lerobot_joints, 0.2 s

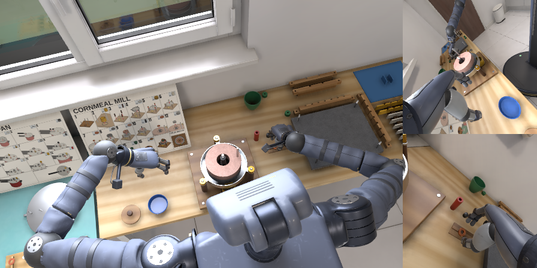R joints 34 53 -62 111 21 -62 62, 500 -228 52, 0 0 -100, 100 2 0, 36, tips 15 21 125, 23 72 125, 7 72 126, -10 41 65, -21 39 60. L joints 70 73 -78 111 114 -65 -62, 421 260 212, 0 0 -100, 0 100 0, 70, tips 15 -4 125, 23 -90 126, 7 -89 126, -10 -40 66, -21 -39 60. Torso joints 748. Base. Camera -73 90 1307, 48 -2 -88, -21 -97 -9
{"right_j1.pos": 33.8, "right_j2.pos": 53.0, "right_j3.pos": -62.3, "right_j4.pos": 111.4, "right_j5.pos": 21.3, "right_j6.pos": -61.9, "right_j7.pos": 61.7, "right_grip.pos": 38, "right_thumb_x.pos": 15.0, "right_thumb_y.pos": 21.0, "right_thumb_z.pos": 124.7, "right_index_x.pos": 23.4, "right_index_y.pos": 72.1, "right_index_z.pos": 125.3, "right_middle_x.pos": 6.8, "right_middle_y.pos": 72.4, "right_middle_z.pos": 125.8, "right_ring_x.pos": -9.9, "right_ring_y.pos": 40.6, "right_ring_z.pos": 65.5, "right_little_x.pos": -21.0, "right_little_y.pos": 38.7, "right_little_z.pos": 59.8, "left_j1.pos": 70.1, "left_j2.pos": 73.3, "left_j3.pos": -77.9, "left_j4.pos": 110.8, "left_j5.pos": 114.4, "left_j6.pos": -64.7, "left_j7.pos": -61.5, "left_grip.pos": 73, "left_thumb_x.pos": 15.2, "left_thumb_y.pos": -4.3, "left_thumb_z.pos": 124.9, "left_index_x.pos": 23.4, "left_index_y.pos": -89.6, "left_index_z.pos": 125.7, "left_middle_x.pos": 6.7, "left_middle_y.pos": -89.3, "left_middle_z.pos": 125.7, "left_ring_x.pos": -9.7, "left_ring_y.pos": -40.3, "left_ring_z.pos": 66.3, "left_little_x.pos": -21.4, "left_little_y.pos": -39.1, "left_little_z.pos": 59.9, "t1.pos": 748.4, "forward.pos": 0.0, "left.pos": 0.0, "turn_left.pos": 0.0}

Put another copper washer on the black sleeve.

{"right_j1.pos": 33.1, "right_j2.pos": 52.3, "right_j3.pos": -62.6, "right_j4.pos": 110.0, "right_j5.pos": 20.3, "right_j6.pos": -60.8, "right_j7.pos": 61.8, "right_grip.pos": 38, "right_thumb_x.pos": 15.1, "right_thumb_y.pos": 20.9, "right_thumb_z.pos": 124.7, "right_index_x.pos": 23.4, "right_index_y.pos": 72.4, "right_index_z.pos": 126.0, "right_middle_x.pos": 6.7, "right_middle_y.pos": 72.6, "right_middle_z.pos": 125.8, "right_ring_x.pos": -9.9, "right_ring_y.pos": 40.8, "right_ring_z.pos": 64.7, "right_little_x.pos": -20.8, "right_little_y.pos": 39.1, "right_little_z.pos": 59.5, "left_j1.pos": 70.2, "left_j2.pos": 73.3, "left_j3.pos": -77.9, "left_j4.pos": 110.8, "left_j5.pos": 114.4, "left_j6.pos": -64.7, "left_j7.pos": -61.5, "left_grip.pos": 73, "left_thumb_x.pos": 15.3, "left_thumb_y.pos": -4.1, "left_thumb_z.pos": 124.8, "left_index_x.pos": 23.4, "left_index_y.pos": -89.8, "left_index_z.pos": 125.7, "left_middle_x.pos": 6.6, "left_middle_y.pos": -89.1, "left_middle_z.pos": 126.0, "left_ring_x.pos": -9.7, "left_ring_y.pos": -40.3, "left_ring_z.pos": 66.4, "left_little_x.pos": -21.1, "left_little_y.pos": -39.1, "left_little_z.pos": 60.1, "t1.pos": 748.3, "forward.pos": 0.1, "left.pos": 0.0, "turn_left.pos": 0.0}
